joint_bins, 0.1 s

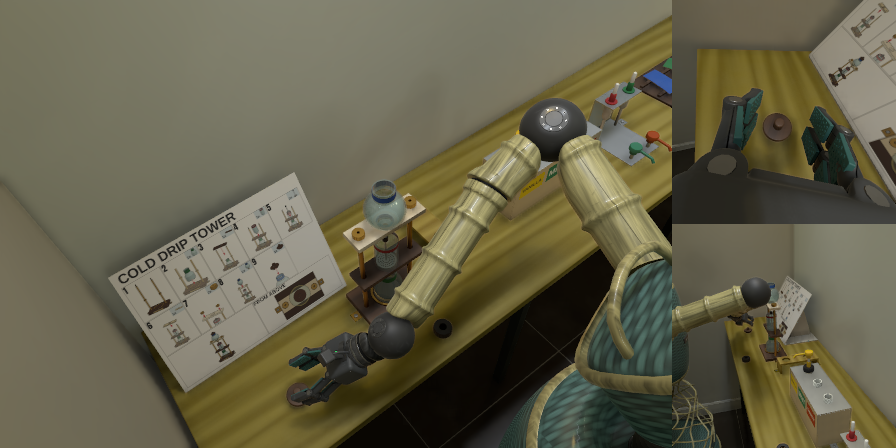R joints 110 2 69 124 31 35 87, 448 375 840, 18 79 -59, 97 -23 -1, 64. Torso joints 481. Camera -29 366 1885, 62 -14 -77, -35 -93 -10

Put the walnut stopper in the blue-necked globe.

128 128 128 128 128 128 128 145 128
